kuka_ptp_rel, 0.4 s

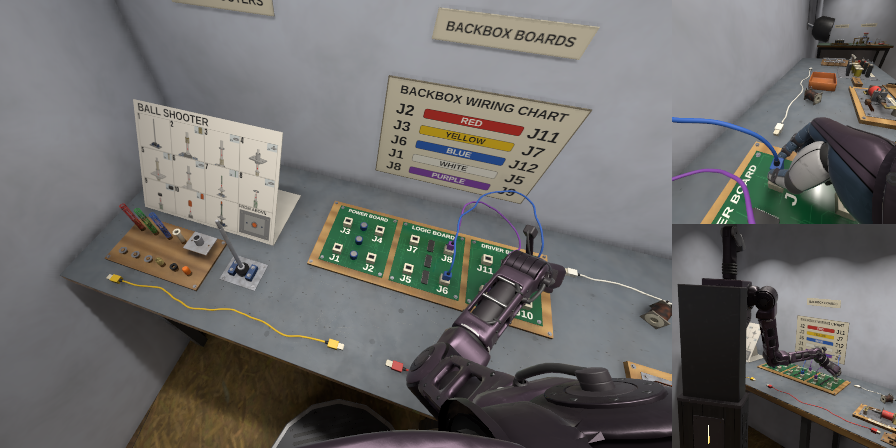R joints 15 0 58 87 -33 -49 84, 372 -542 886, 58 -27 -77, -50 -86 -7, 4, tips 14 27 105, 15 51 105, 5 37 52, -8 36 47, -18 35 42. Torso joints 813. Base. Camera 122 -17 1524, 58 -11 -81, -19 -98 0

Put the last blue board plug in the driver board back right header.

PTP_REL {A1 0.72, A2 -0.19, A3 0.56, A4 -1.28, A5 -1.68, A6 0.78, A7 1.32}
GRIP(0.0)
